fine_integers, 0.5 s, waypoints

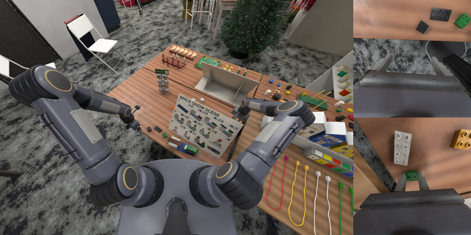R 513 -464 22, 0 0 -100, 77 64 0, 30. L 401 281 111, 0 0 -100, -59 -81 0, 107. Base. Head 0 58. Camera 43 -1 834, 53 0 -85, 0 -100 0
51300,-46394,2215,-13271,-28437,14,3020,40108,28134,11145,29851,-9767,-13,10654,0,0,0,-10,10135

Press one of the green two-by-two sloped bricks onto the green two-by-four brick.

49623,-43840,20355,-16820,-26521,-83,41,40102,28127,11154,29845,-9765,-6,10654,1,-1,0,2,10114
